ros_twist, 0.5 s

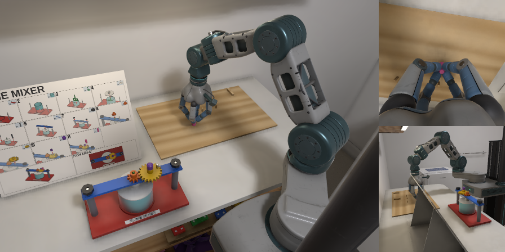R 591 31 49, 0 0 -100, 60 80 0, 11, tips 0 -14 157, 14 0 157, 0 15 157, -15 0 157. Base. Camera -136 425 736, 66 -34 -66, -41 -91 6

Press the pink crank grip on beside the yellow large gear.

twist: {linear: {x: 0.000, y: 0.000, z: 0.000}, angular: {x: 0.00, y: 0.00, z: 0.00}}
gripper: {position: 0.000}
thumb: {thumb_x: 0.000, thumb_y: -0.007, thumb_z: 0.005}
index: {index_x: 0.009, index_y: 0.000, index_z: 0.006}
middle: {middle_x: 0.000, middle_y: 0.009, middle_z: 0.006}
ring: {ring_x: -0.011, ring_y: 0.000, ring_z: 0.007}
cmd_vel: {linear: {x: 0.000, y: 0.000}, angular: {z: 0.000}}
